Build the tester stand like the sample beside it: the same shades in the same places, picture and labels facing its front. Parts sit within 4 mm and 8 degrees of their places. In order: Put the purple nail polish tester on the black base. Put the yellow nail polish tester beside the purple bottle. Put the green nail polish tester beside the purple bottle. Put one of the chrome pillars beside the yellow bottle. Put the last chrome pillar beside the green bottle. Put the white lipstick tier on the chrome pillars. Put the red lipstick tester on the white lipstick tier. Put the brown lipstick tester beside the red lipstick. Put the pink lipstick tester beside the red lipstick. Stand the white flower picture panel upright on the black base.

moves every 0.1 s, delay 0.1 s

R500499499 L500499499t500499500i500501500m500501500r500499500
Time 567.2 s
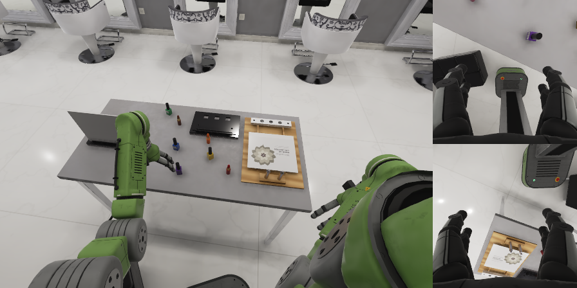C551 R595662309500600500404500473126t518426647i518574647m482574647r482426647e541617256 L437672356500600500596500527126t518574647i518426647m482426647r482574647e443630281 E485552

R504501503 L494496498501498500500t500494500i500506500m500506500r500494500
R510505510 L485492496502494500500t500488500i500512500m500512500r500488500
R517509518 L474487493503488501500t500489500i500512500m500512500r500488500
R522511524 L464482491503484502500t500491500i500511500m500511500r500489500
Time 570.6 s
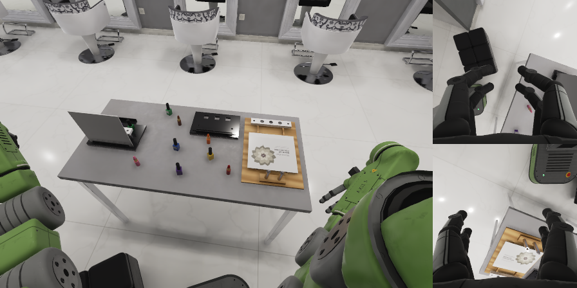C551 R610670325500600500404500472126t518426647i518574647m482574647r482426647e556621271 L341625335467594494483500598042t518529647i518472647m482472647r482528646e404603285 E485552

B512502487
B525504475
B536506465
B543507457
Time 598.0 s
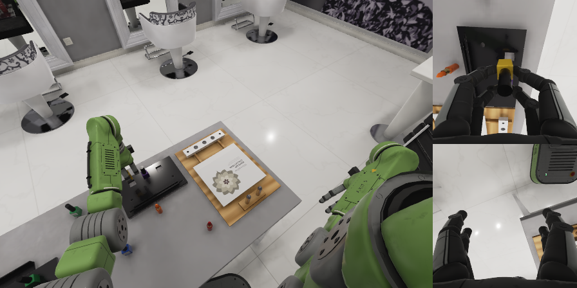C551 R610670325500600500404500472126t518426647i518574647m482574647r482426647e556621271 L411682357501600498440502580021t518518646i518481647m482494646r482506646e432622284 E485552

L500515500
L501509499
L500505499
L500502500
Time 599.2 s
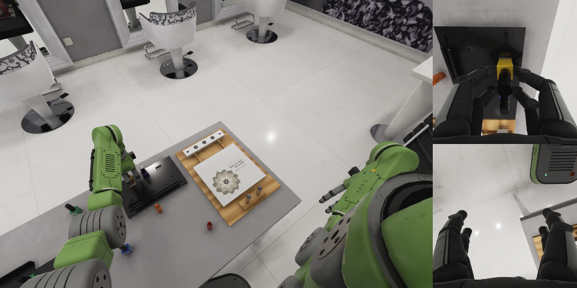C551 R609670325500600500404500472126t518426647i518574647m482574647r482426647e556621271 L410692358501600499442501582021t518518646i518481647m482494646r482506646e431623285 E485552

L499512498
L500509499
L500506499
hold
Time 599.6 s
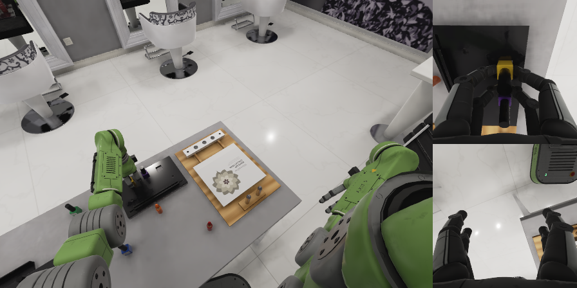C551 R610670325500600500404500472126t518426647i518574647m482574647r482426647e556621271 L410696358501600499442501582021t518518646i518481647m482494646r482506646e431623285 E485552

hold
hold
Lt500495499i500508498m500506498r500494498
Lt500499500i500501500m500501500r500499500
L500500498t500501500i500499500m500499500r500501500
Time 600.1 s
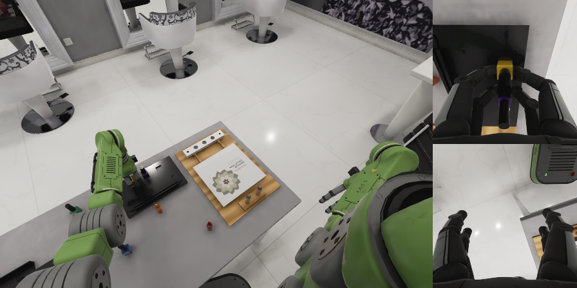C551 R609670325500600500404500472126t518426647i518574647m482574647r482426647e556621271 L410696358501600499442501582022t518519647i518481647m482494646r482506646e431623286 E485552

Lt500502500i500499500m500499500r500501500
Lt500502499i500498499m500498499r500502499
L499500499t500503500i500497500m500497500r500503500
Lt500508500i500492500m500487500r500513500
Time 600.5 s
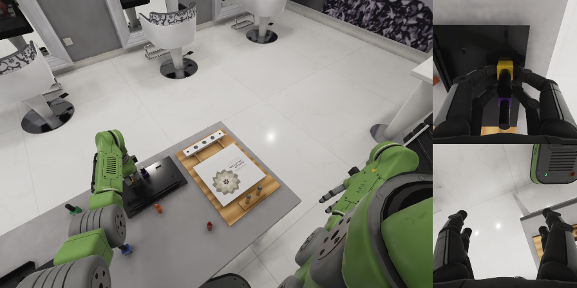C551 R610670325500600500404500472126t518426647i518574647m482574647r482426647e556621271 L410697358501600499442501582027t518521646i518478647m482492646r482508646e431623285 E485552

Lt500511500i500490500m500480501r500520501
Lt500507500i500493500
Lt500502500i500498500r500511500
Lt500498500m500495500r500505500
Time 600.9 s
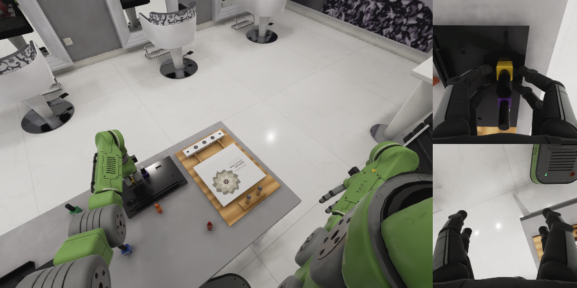C551 R610670325500600500404500472126t518426647i518574647m482574647r482426647e556621271 L410697358501600499442501582044t518531647i518470647m482473647r482527647e431623286 E485552

hold
L500495499t500499500
L500488499
L500478499
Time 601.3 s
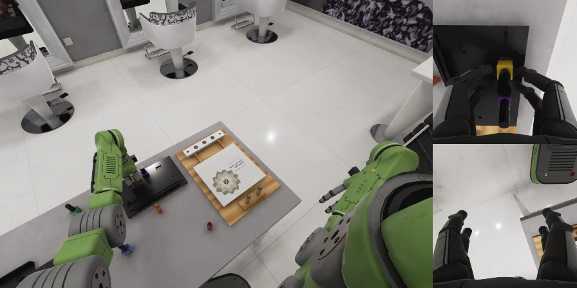C551 R610670325500600500404500472126t518426647i518574647m482574647r482426647e556621271 L410694358501600499442501582042t518529647i518471647m482471647r482529647e431623285 E485552

L499469498500499500500
L495464496500493500500
L488464491499482500500
L482471488499473500500
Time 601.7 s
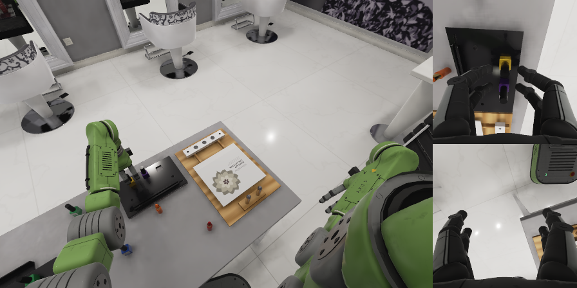C551 R609670325500600500404500472126t518426647i518574647m482574647r482426647e556621271 L407681357501600500433501574042t518529647i518471647m482471647r482529647e431622283 E485552

L478481486500469500500
L477490485500467500500
L477494485499467500500
L477497484499467500500
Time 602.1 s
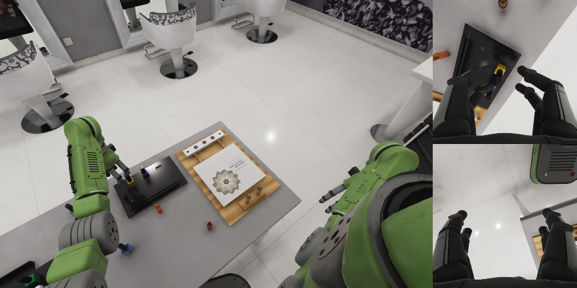C551 R610670325500600500404500472126t518426647i518574647m482574647r482426647e556621271 L398675351501600500406501535042t518529647i518471647m482471647r482529647e427623280 E485552

L478498485500467500500
L478499485500467500500
L478499485500467500500
L478499485499467501500
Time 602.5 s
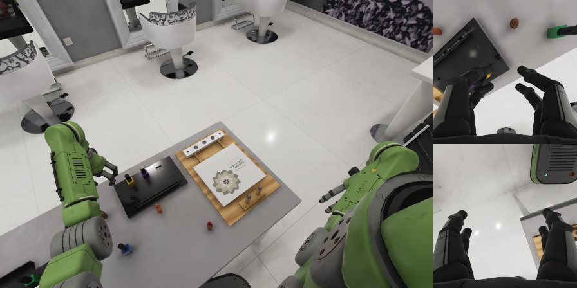C551 R610670325500600500404500472126t518426647i518574647m482574647r482426647e556621271 L389675345501600501401501486042t518529647i518471647m482471647r482529647e424625277 E485552

L478499485499466501500
L478499485500467500500
L477499485500467500500
L477498486500467500500
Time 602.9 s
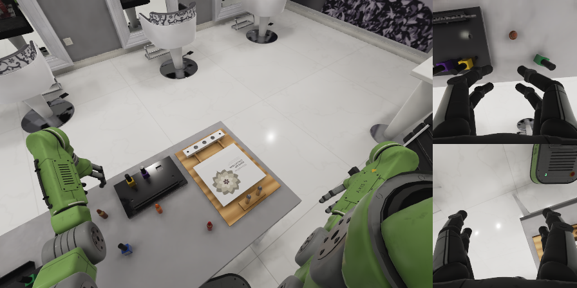C551 R610670325500600500404500472126t518426647i518574647m482574647r482426647e556621271 L379674339501600500420501440042t518529647i518471647m482471647r482529647e420625275 E485552

L478499486500467501500
L478499485500467501500
L478499485500467500500
L478499485500467500500
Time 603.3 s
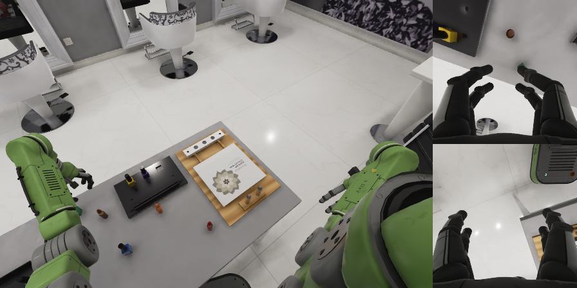C551 R610670325500600500404500472126t518426647i518574647m482574647r482426647e556621271 L370674333500600501457501410042t518529647i518471647m482471647r482529647e416626272 E485552

L478499485499466500500
L479498485499467500500
L480499486500469500500
L481499487500472501500
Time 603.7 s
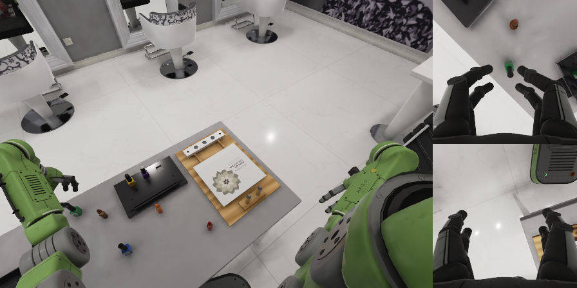C551 R610670325500600500404500472126t518426647i518574647m482574647r482426647e556621271 L361674327500600500505500400042t518529647i518471647m482471647r482529647e412625271 E485552

L484499489500476501500
L489499492500480500500
L493498495500485500500
L496499496500491500500
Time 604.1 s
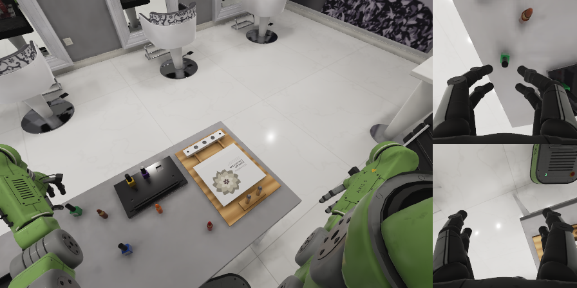C551 R610670325500600500404500472126t518426647i518574647m482574647r482426647e556621271 L355674324500600500535500406042t518529647i518471647m482471647r482529647e409624270 E485552

L498500497
L498499498
L499499498
hold
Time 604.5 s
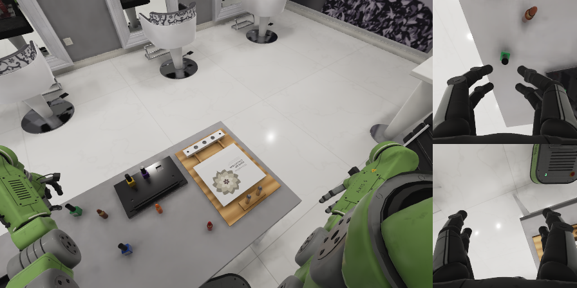C551 R610670325500600500404500472126t518426647i518574647m482574647r482426647e556621271 L354674323500600500538500407042t518529647i518471647m482471647r482529647e408624270 E485552

hold
L500499499
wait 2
L500510500500504500500
L500522501500508500500
L501532501500510500500
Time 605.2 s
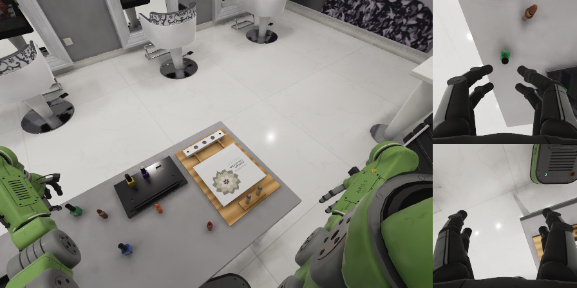C551 R610670325500600500404500472126t518426647i518574647m482574647r482426647e556621271 L354677323500600499534499406042t518529647i518471647m482471647r482529647e408624270 E485552

L501536501501511500500
L501537500501508500500
L501533500501504501500
L501526499
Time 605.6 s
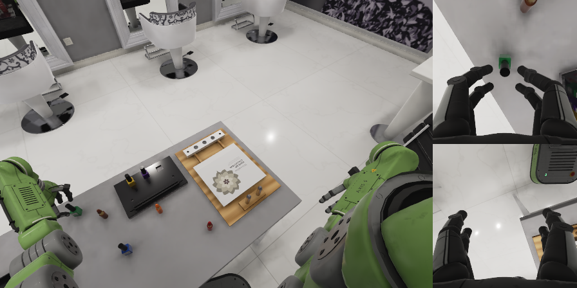C551 R610670325500600500404500472126t518426647i518574647m482574647r482426647e556621271 L354692324501600499522499402042t518529647i518471647m482471647r482529647e409625270 E485552

L500518499
L500509499
L501503499
hold
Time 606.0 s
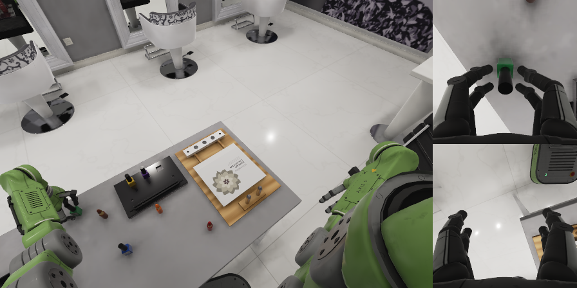C551 R610670325500600500404500472126t518426647i518574647m482574647r482426647e556621271 L354699324500600500521500402042t518529647i518471647m482471647r482529647e409625270 E485552

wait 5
L501499499
hold
hold
Lt500495500i500506500m500505500r500495500
hold
Lt500495500i500506500m500505500r500495500
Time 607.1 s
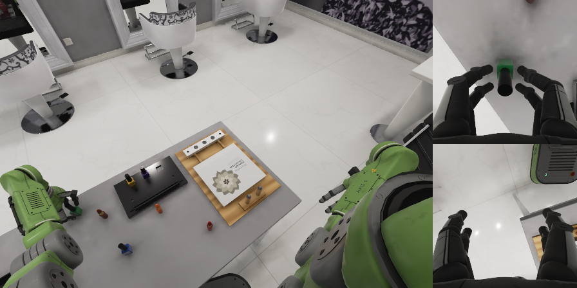C551 R610670325500600500404500472126t518426647i518574647m482574647r482426647e556621271 L354699324500600500521500402037t518526647i518473647m482473647r482527647e409626270 E485552

Lt500495500i500506500m500505500r500495500
Lt500495500i500506500m500505500r500495500
Lt500495500i500506500m500505500r500495500
Lt500495500i500506500m500505500r500495500
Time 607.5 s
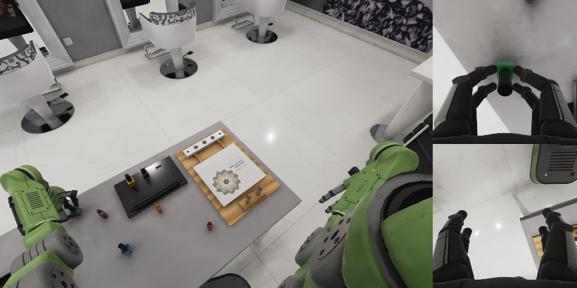C551 R610670325500600500404500472126t518426647i518574647m482574647r482426647e556621271 L354699324500600500521500402024t518520647i518480647m482479647r482521647e409625270 E485552

Lt500501500i500501500m500505500r500495500
Lt500501500m500505500r500495500
Lm500505500r500495500
Li500501499m500505500r500495500
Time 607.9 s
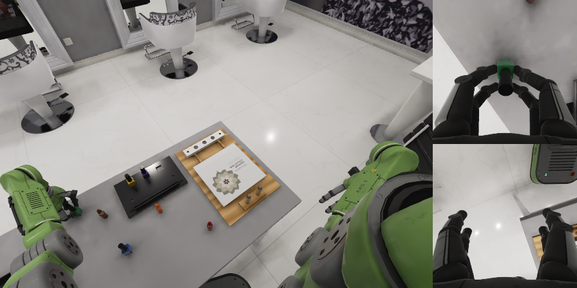C551 R610670325500600500404500472126t518426647i518574647m482574647r482426647e556621271 L354699324500600500521500402025t518521647i518480648m482484647r482515647e409625270 E485552

Lm500506500r500495500
Lm500506500r500495500
Lm500506500r500495500
Lm500506500r500495500
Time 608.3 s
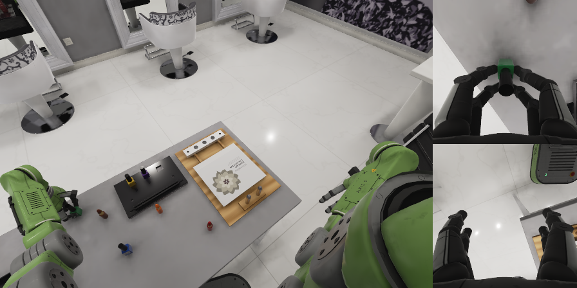C551 R610670325500600500404500472126t518426647i518574647m482574647r482426647e556621271 L354699324500600500521500402025t518521647i518480647m482491647r482510647e409625270 E485552

Lt500498499i500503499m500502499r500498499
Lt500494498i500508498m500506497r500494497
Lt500491497i500513496m500510494r500490495
Lt500490497i500515495m500512494r500488494
Li500514495
L500494499t500490497
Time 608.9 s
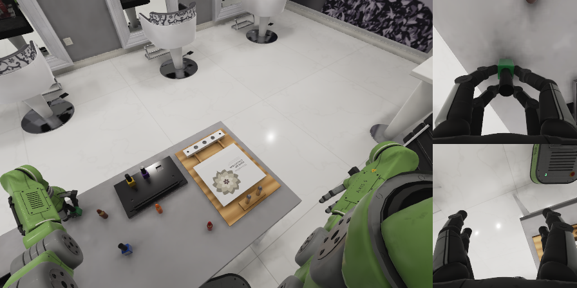C551 R610670325500600500404500472126t518426647i518574647m482574647r482426647e556621271 L354699324500600500521500402021t518520647i518482647m482495646r482506646e409626270 E485552

L501485499
L501474499
L500464500
L500460499
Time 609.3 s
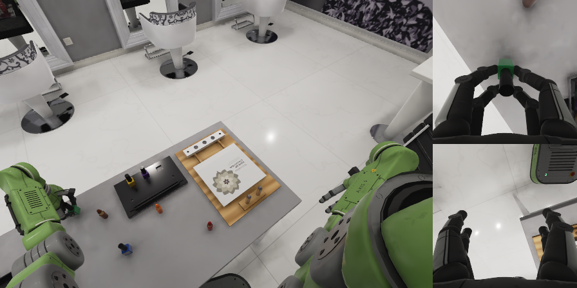C551 R610670325500600500404500472126t518426647i518574647m482574647r482426647e556621271 L355691324500600500521500402021t518519647i518482647m482495646r482506646e410626269 E485552

L500461499
L500466499
L500471500
L500481500
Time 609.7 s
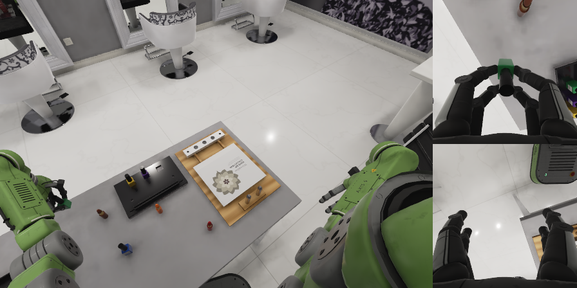C551 R610670325500600500404500472126t518426647i518574647m482574647r482426647e556621271 L354676324499600500521501402021t518519647i518482647m482495646r482506646e409624270 E485552

L501491499
hold
hold
hold
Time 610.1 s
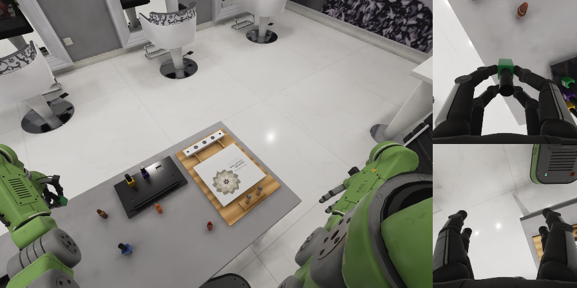C551 R610670325500600500404500472126t518426647i518574647m482574647r482426647e556621271 L355673324500600500521500402021t518519647i518482647m482495646r482506646e409623270 E485552

B502496495
B507485482
B513470465
B517460453
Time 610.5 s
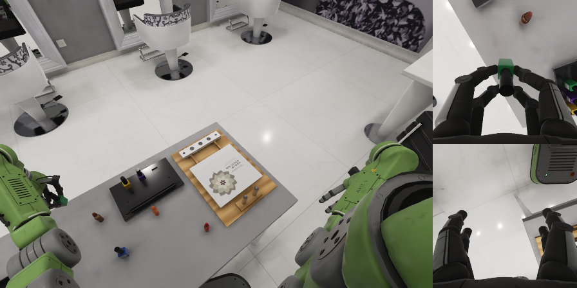C550 R611669327501600501404501472126t518426647i518574647m482574647r482426647e560621274 L356674325501600501521501402021t518519647i518482647m482495646r482506646e412624273 E485552

B518458450
B516465458
B510479475
hold
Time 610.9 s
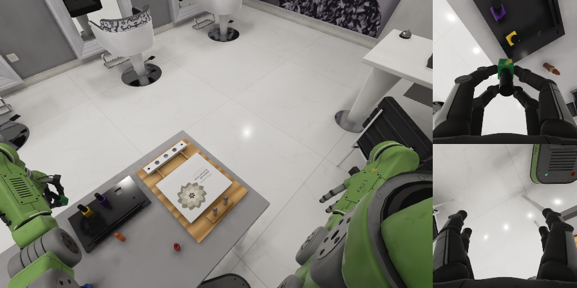C551 R608672323499600499404499472126t518426647i518574647m482574647r482426647e552620267 L353672322498600499521499402021t518519647i518482647m482495646r482506646e404623266 E485552

L489502490
hold
hold
hold
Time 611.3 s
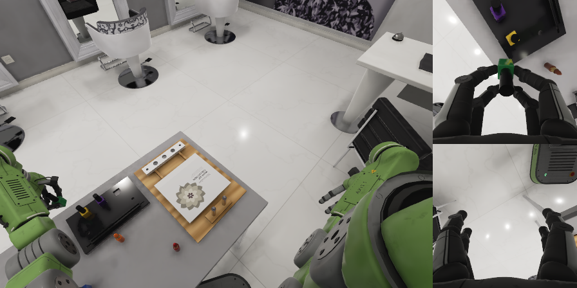C550 R611669326501600501404501472126t518426647i518574647m482574647r482426647e559621273 L355674325501600501521501402021t518519647i518482647m482495646r482506646e411623273 E485552

hold
hold
hold
hold
